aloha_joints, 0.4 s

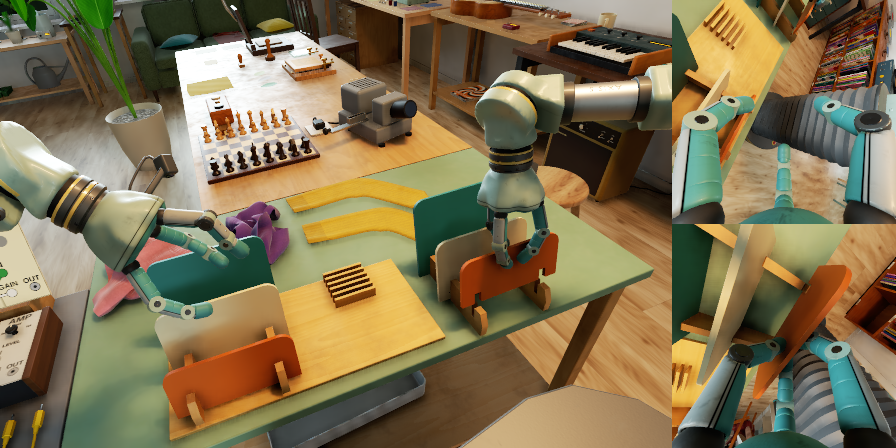R joints 89 59 -96 100 -118 114 13, 428 -346 119, -25 3 -97, -96 15 25, 11, tips 0 -5 146, 14 11 147, -14 11 148. L joints 82 30 -72 69 -91 113 -115, 524 84 242, -37 -64 -67, -34 -58 74, 76, tips 0 46 147, 40 -23 147, -40 -23 147. Torso joints 366. Base. Camera 137 108 574, 71 -35 -61, -50 -87 -8
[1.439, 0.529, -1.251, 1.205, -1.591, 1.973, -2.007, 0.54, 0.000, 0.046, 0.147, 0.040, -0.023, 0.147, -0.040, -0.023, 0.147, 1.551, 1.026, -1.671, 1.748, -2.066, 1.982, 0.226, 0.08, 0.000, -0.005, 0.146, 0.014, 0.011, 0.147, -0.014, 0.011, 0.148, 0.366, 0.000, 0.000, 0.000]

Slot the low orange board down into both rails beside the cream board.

[1.439, 0.529, -1.250, 1.206, -1.591, 1.973, -2.007, 0.54, 0.000, 0.046, 0.147, 0.040, -0.023, 0.147, -0.040, -0.023, 0.147, 1.513, 1.025, -1.667, 1.755, -2.071, 1.946, 0.251, 0.00, 0.000, 0.011, 0.137, 0.006, -0.005, 0.141, -0.006, -0.005, 0.141, 0.366, 0.000, 0.000, 0.000]
